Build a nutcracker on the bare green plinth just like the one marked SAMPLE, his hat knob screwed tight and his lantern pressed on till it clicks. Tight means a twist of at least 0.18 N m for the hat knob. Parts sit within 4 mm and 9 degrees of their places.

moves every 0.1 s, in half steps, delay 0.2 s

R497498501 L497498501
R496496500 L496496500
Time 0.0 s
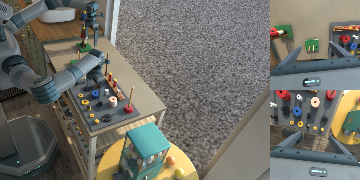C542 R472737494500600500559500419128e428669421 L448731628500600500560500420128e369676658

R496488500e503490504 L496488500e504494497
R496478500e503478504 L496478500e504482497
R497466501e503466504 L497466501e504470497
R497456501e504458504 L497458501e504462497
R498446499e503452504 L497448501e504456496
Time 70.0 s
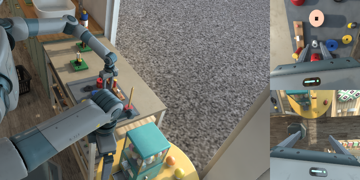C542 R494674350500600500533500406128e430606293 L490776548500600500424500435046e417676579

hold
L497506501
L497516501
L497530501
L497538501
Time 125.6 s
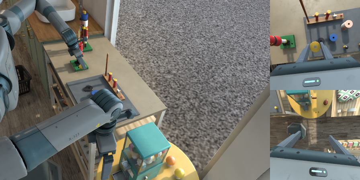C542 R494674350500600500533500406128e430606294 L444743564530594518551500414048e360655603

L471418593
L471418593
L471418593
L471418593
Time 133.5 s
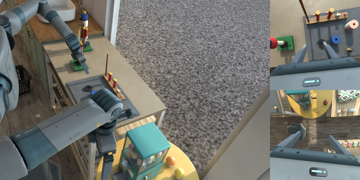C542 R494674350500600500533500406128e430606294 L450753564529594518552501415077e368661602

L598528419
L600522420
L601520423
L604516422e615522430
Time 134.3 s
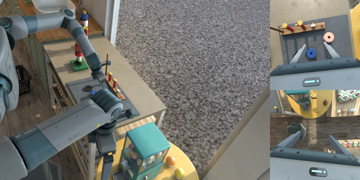C542 R494674350500600500533500406128e430606293 L487763535529594518552500414076e415669582

L549534464
L525534481
L506526496
hold
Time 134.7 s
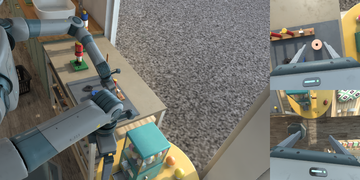C542 R494674349500600500533500406128e430606293 L502768524529594518552501414076e428673570

hold
hold
hold
hold
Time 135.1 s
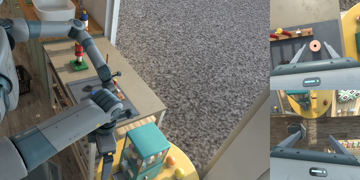C542 R494674350500600500533500406128e430606293 L503771524529594518551500414076e429676569

hold
L498498504
hold
hold
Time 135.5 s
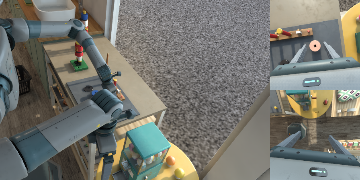C542 R494674350500600500533500406128e430606293 L503771524530594518551500414076e429676569

hold
L497506501
L497514501
L497524501
L497532501
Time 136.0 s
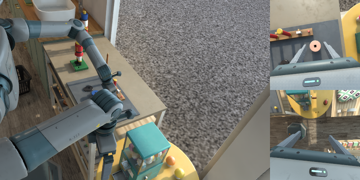C542 R494674350500600500533500406128e430606293 L503772524530594518551500414076e429676569

L496538503
L496538503
L497532501e506516487
L497522501
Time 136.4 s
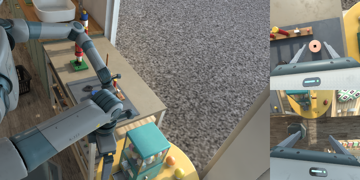C542 R494674350500600500533500406128e430606293 L503777524529594518551500414076e429680568

L497510501
hold
hold
L497498501500500500460
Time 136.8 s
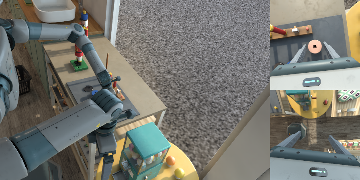C542 R494674350500600500533500406128e430606293 L503782524529594518552500414076e429682567

L497498501500500500460
L499498502500500500460
L499498502500500500490
L497498501500500500490
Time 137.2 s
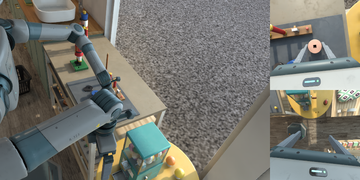C542 R494674350500600500533500406128e430606293 L503782524529594518551500414055e429682567

L497498501500500500490
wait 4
L497488501
L496474504
L487452516
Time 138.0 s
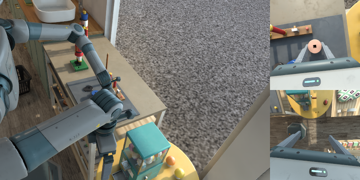C542 R494674350500600500533500406128e430606293 L503782524529594518551500414055e429682567

L476436530
L462422550
L451416567e446438564
L444414577
